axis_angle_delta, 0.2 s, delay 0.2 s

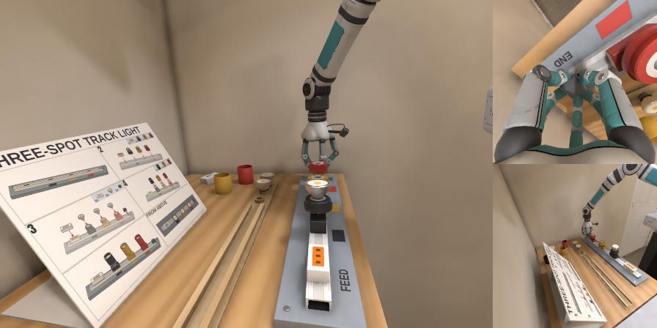R 513 -398 67, 0 0 -100, 98 21 0, 27, tips 0 -24 145, 19 -5 145, 6 19 145, -7 19 144, -21 -6 145. Base. Camera 314 497 318, 45 -86 -25, -89 -45 -8

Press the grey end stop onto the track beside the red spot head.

position: 0.1 0.2 -1.6; rotation: 0.09 0.11 0.99 0.5; gripper: 2.5; thumb: 0.0 3.7 -2.8; index: -4.3 1.3 -4.4; middle: -0.6 -4.6 -3.6; ring: 0.5 -4.4 -3.3; little: 4.5 1.5 -4.8
